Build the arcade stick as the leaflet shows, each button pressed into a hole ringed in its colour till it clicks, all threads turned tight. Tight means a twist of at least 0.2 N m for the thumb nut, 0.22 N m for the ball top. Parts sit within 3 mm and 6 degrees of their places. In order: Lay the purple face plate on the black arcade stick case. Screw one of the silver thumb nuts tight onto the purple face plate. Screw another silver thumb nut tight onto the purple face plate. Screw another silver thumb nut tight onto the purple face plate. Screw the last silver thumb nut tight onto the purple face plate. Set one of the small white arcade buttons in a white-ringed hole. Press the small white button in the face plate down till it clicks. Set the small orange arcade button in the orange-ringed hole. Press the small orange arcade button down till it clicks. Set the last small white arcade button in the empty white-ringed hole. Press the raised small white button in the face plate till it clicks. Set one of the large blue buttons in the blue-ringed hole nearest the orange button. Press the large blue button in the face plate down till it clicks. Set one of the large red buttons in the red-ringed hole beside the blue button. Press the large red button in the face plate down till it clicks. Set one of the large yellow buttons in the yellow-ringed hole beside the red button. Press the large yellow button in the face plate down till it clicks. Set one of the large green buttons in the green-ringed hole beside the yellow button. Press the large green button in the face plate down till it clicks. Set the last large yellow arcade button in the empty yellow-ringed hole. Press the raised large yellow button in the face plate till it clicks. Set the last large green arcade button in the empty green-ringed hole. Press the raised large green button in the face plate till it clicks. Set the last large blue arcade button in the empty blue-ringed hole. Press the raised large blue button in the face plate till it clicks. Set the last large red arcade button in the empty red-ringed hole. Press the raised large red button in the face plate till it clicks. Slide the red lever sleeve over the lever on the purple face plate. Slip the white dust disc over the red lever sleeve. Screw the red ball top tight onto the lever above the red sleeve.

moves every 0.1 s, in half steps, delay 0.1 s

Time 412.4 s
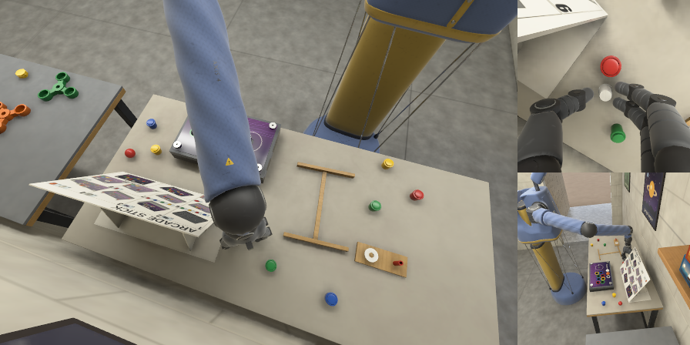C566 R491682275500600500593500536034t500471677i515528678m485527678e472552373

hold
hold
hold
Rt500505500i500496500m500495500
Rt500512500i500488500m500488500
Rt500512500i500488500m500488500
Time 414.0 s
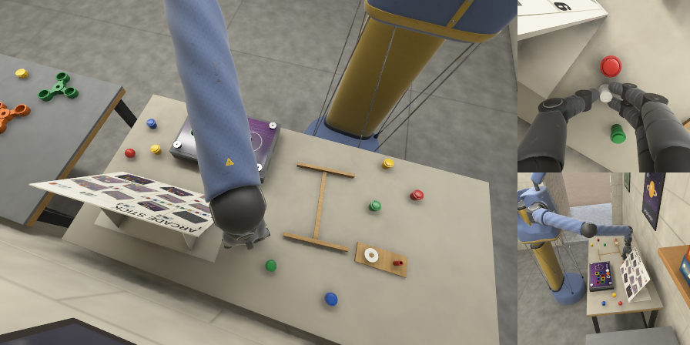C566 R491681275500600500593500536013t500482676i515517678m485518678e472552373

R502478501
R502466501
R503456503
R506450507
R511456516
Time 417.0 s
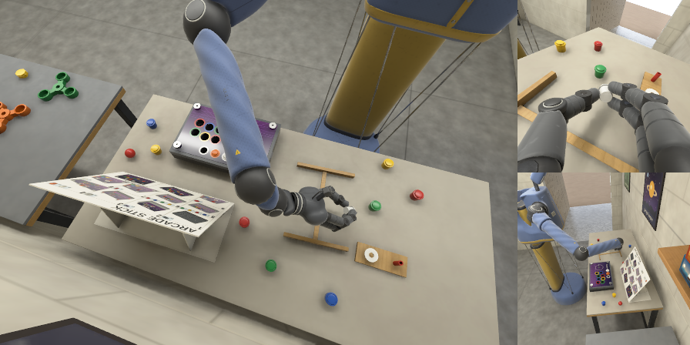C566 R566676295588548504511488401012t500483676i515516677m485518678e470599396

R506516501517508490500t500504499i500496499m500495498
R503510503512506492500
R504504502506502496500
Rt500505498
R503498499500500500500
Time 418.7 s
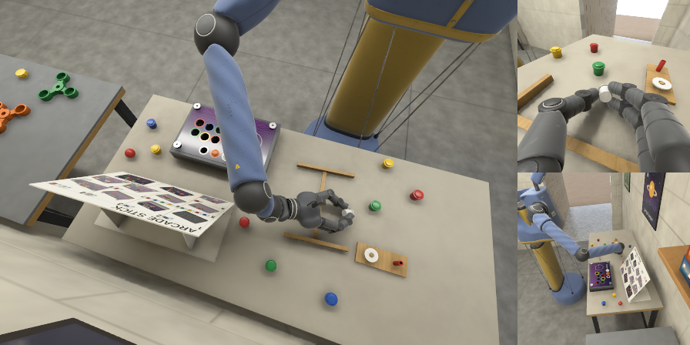C566 R567683294591540505505500400012t500482676i515516677m485517678e475606395

R504504502
hold
R502496501t500507498i500495498
hold
hold
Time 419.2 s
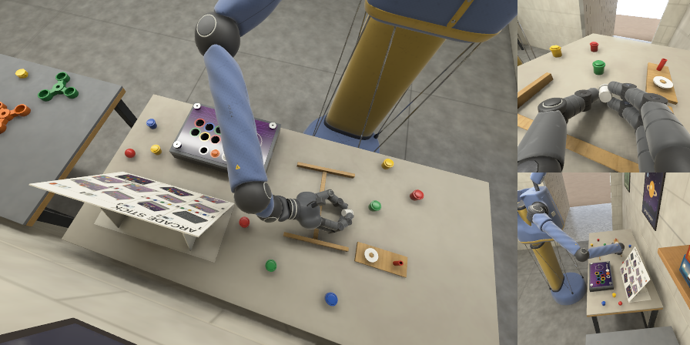C566 R567684294591540504505500400012t500482676i515516677m485517678e475606395

Rm500495499
hold
hold
Rt500504499i500497499m500497499
Rt500501500i500499500m500499500
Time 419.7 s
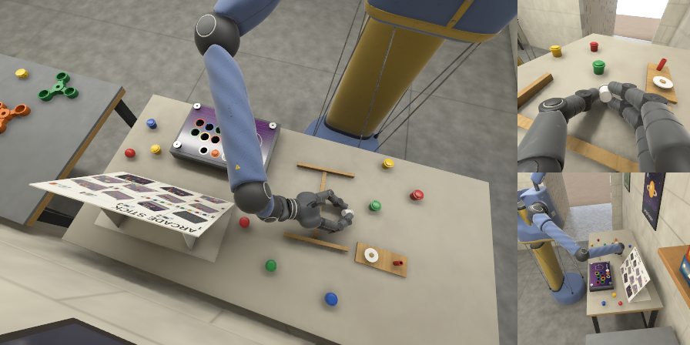C566 R567684294591541504505500400012t500482677i515516677m485518678e475606395

Rt500499500i500501500m500501500
Rt500498500i500503500m500503500
Rt500496500i500504500m500504500
Rt500493500i500507500m500506500
Rt500490499i500510500m500509499
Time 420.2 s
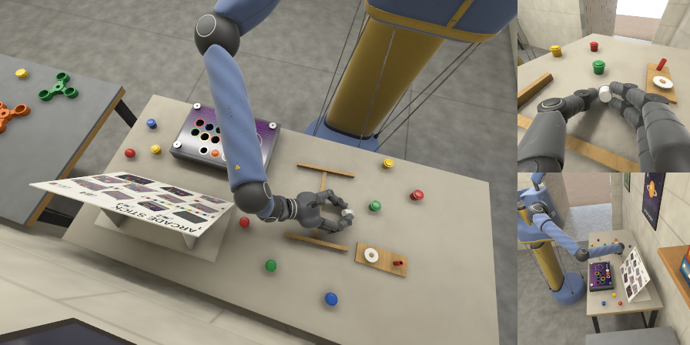C566 R567684294591541504505500400020t500478677i515520678m485521678e475606395

hold
Rm500505500
hold
hold
hold
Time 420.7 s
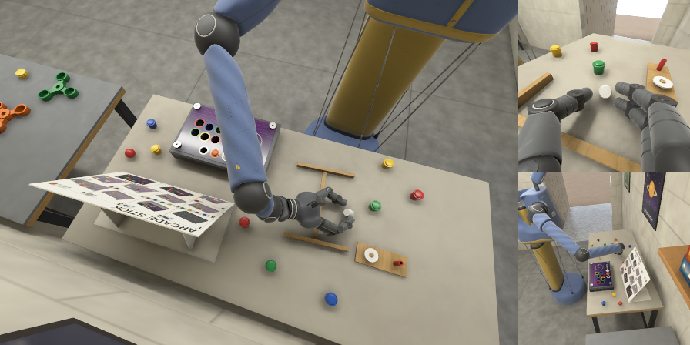C566 R567684294591541504505500400037t500469676i515529678m485529678e475606395

Ri500501500
hold
hold
hold
hold
hold
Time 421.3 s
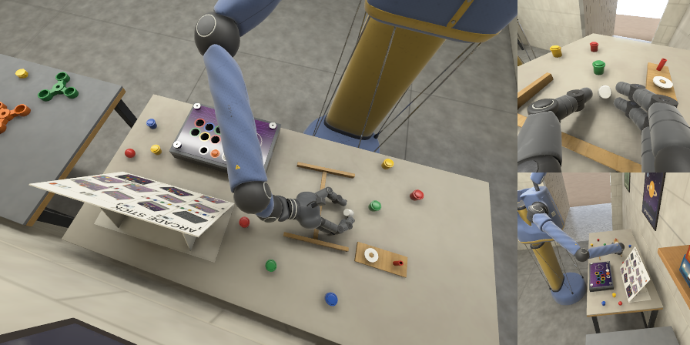C566 R567684294591541504505500400038t500469676i515529678m485529678e475606395

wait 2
R502494501
R504488502
R504482502501500503500
R502476501502498505500
R502468501504496511500
R504464500505492518500
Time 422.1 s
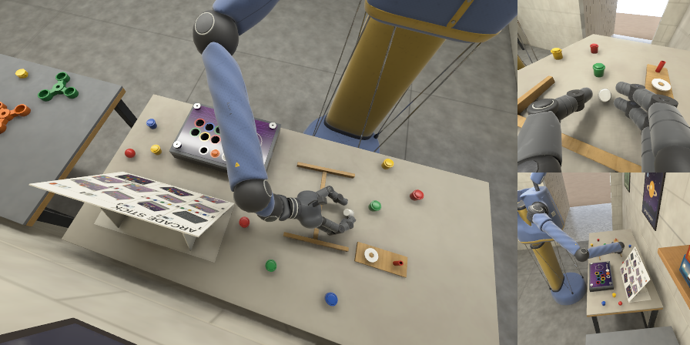C566 R567680294590543505506501400038t500469676i515529678m485529678e474603394

R510464498508490526500
R514464493508488532500e504426436
R521470487506488540500e510408423
R525476483506490546500e523412418
R535484481504492550500e535410413
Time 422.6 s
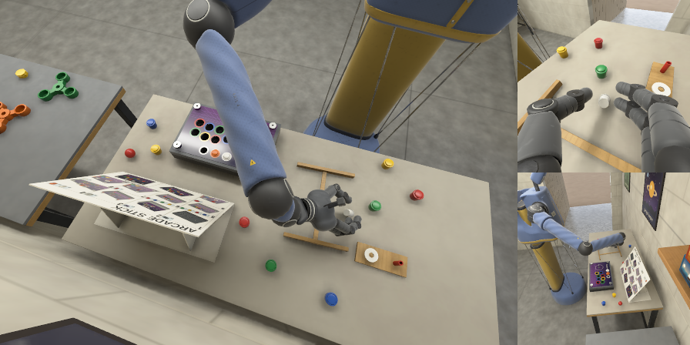C566 R570673293575564516513510401038t500469676i515530678m485529678e476585380

R538490480500492553500e544408410
R535496481495494555500e550404413
R532500483491498555500e552414423
R525504489487500553500e552424433
R520508496484502550500e551426440
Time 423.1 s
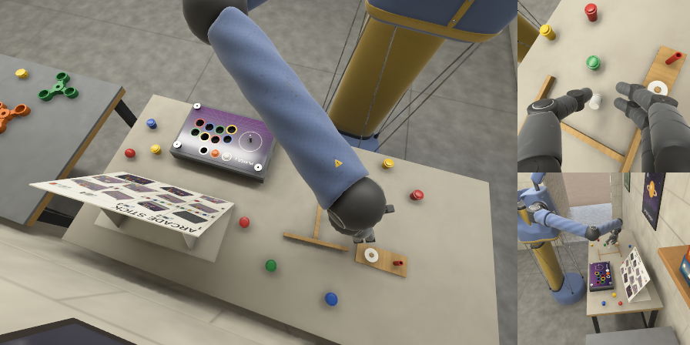C566 R577673287537591516510513401038t500469676i515530678m485529678e487563359

R513508499483502543500e546438451
R509508500483502538500
R508506501486502531500
R506504501488502523500
R505502504492500514500
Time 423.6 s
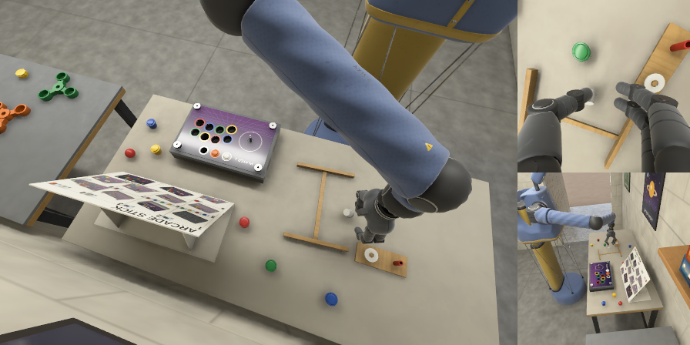C566 R578676287505600503505502400038t500469676i515530678m485529678e497553350

R503500503497500507500
R504498502498500504500
hold
hold
hold
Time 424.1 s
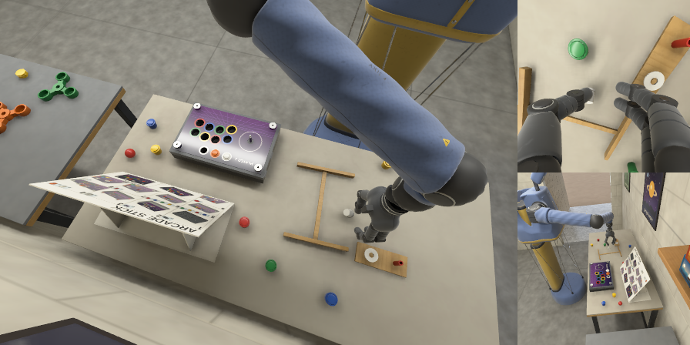C566 R578676287500600500505500400038t500469676i515530678m485529678e498552348

hold
R500504500
R496510500
R493512501
R491508500
R491502500
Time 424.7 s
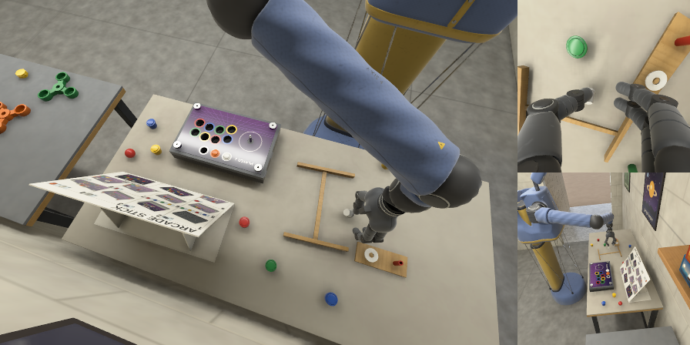C566 R577678287500600500505500400038t500469676i515530678m485529678e498554349

R491498500
R491498500
R490498502
R490498502t500500501
R488498501
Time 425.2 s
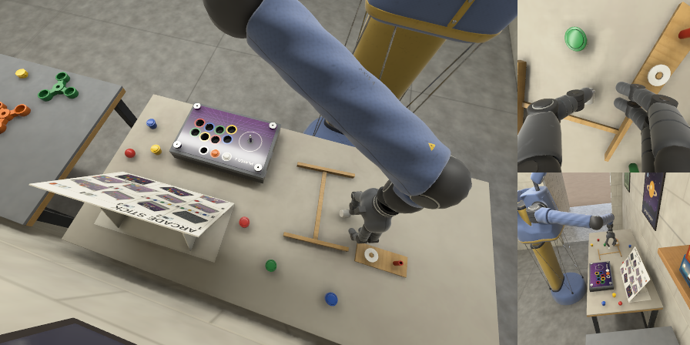C566 R574679287500600500505500400038t500469676i515530678m485529678e496554350

R491500500
R493500501
R493500501
R493500501
R496498500
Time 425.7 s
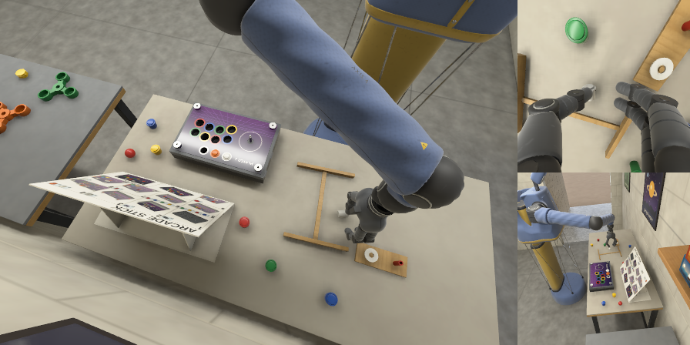C566 R571679287500600500505500400038t500469677i515530678m485529678e494554352

R497494501
R499486506e497490501
R500478511e495482502
R499476522e488484508
R500482530e484494512
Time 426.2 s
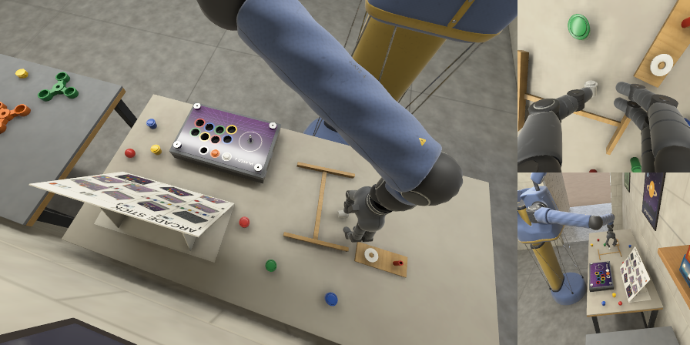C566 R570676287500600500505500400038t500469677i515530678m485529678e493551352

R497490531e483502514
R499498528
R501502518
R503498508
hold
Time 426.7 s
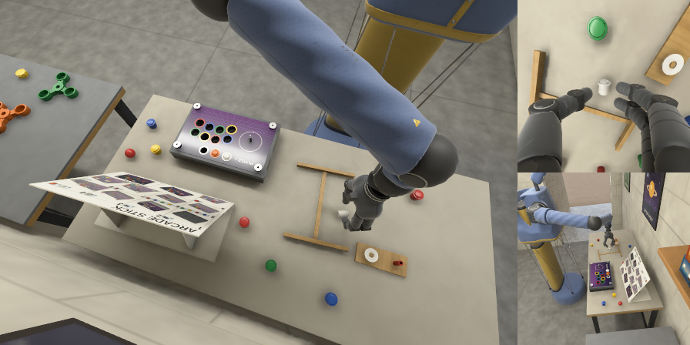C566 R569675294500600499505499400038t500469677i515530678m485529678e489550355

hold
R502498501
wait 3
R504508500500498500500t500502500i500498501m500498500
R506518501500494500500t500505499i500498500
R506532501500492500500t500501500i500498500
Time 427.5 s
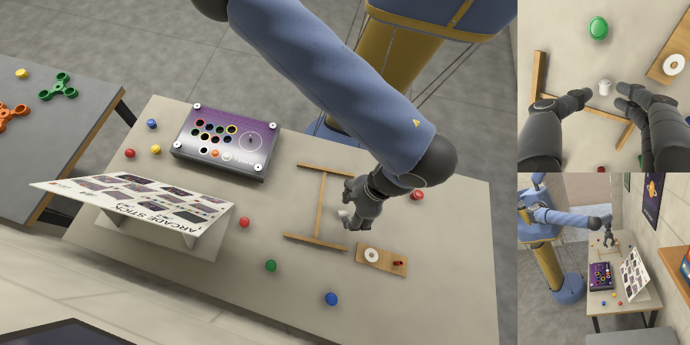C566 R569676294500600500506500400036t500470677i515529678m485529678e490552355

R505538502500494500500
R505536502500496500500t500499500
R504522502
R502512501
R504506502
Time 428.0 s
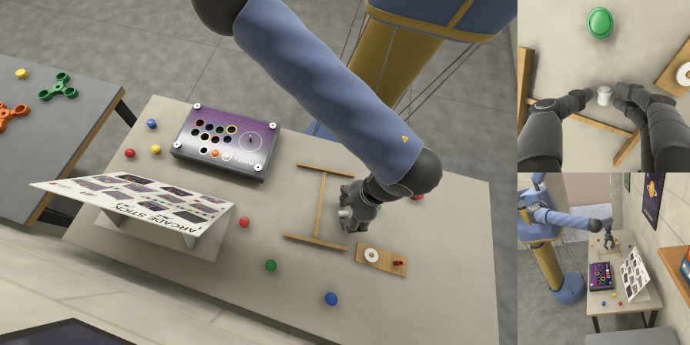C566 R570684294500600500510500401034t500471677i515528678m485528678e491557355

R504502502
hold
R502498501
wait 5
R502500501
hold
hold
Rt500504500i500496500m500496500
Rt500511500i500489500m500489500
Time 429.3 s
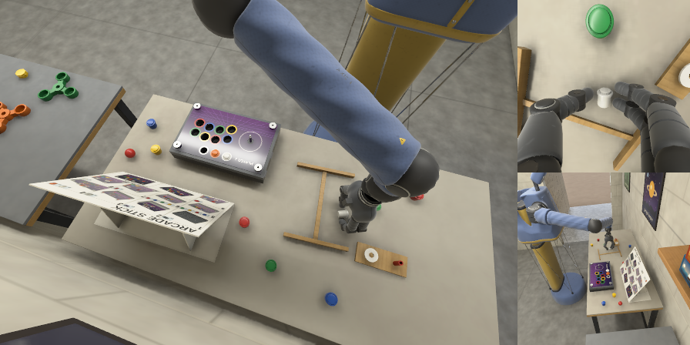C566 R570685294500600500510500401032t500472677i515527678m485527678e491557355

Rt500503499i500498500m500498500
Rt500506498i500496499m500495499
Rt500508497i500494498m500494498
hold
R502496501
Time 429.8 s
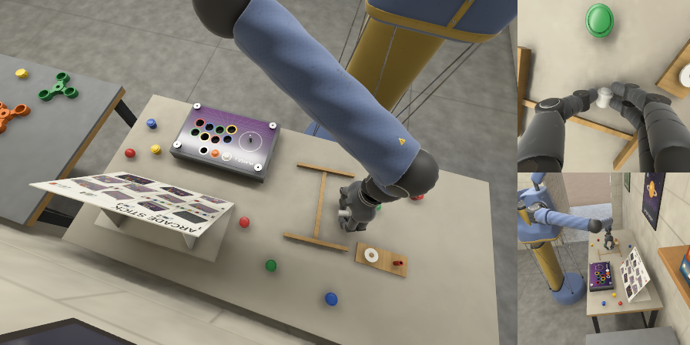C566 R570686294500600500510500401017t500480675i515520677m485520677e491557355

R502494501t500503500i500498500m500496500
R502492501m500496499
R504488502m500495498
R504484502t500504499i500499500m500494498e501490498
R502484501e501490498
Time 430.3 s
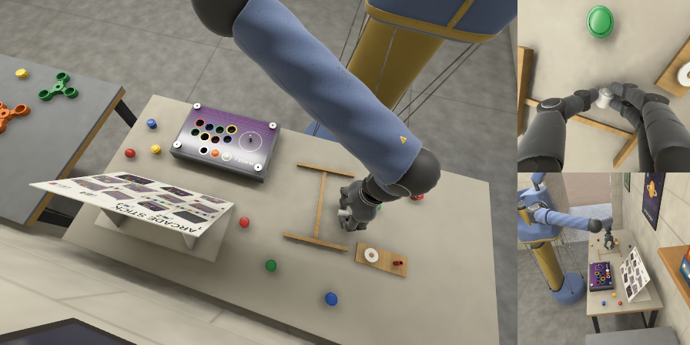C566 R570684294500600500510500401015t500481676i515518677m485520678e491556355

R502486501e501492498
hold
R502494501
hold
hold
R504496502
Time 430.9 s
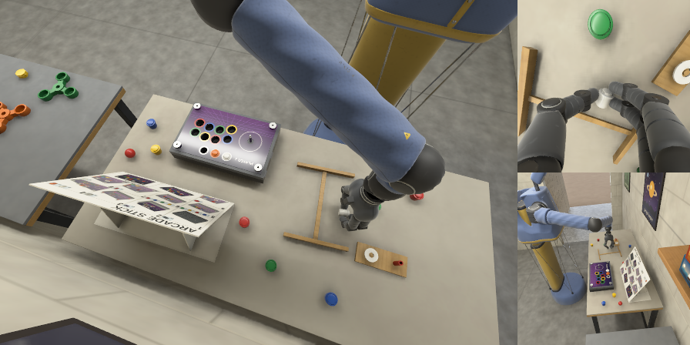C566 R570682294500600500510500401015t500481676i515518677m485520678e491554355

R504494502
R502490501501500498500
R502488501502502496500
R500486500502502490500
R502486501504502486500
R501486503505504478500
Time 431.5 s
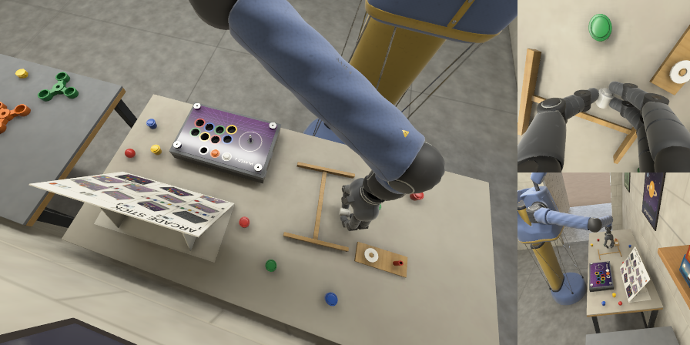C566 R570680294505600501509501400015t500481676i515518677m485520678e487554358

R504488502507504470500
R506492501506506461500
R510494502506506457500t500505498i500498499m500494498
R512496503503506453500t500506498m500493498e453552562
R514498504502506451500e455558565
